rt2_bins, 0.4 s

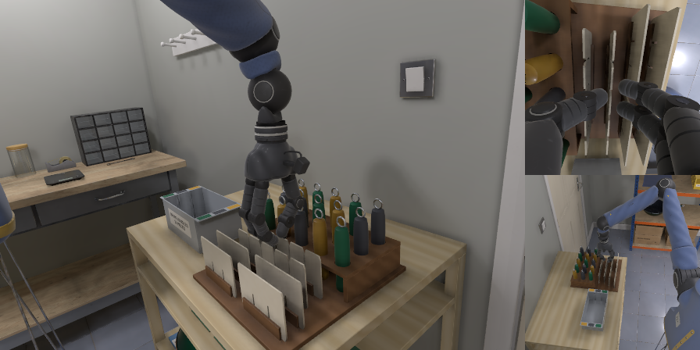R 487 -688 146, -7 1 -100, -98 18 7, 12, tips 0 -18 176, 15 17 178, -15 17 178. Base. Camera 67 -1084 432, 68 67 -28, 68 -73 -10

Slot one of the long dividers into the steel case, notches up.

0 128 129 102 128 128 128 235 128 128 128 128 128 128 128 128 128 128 128 128
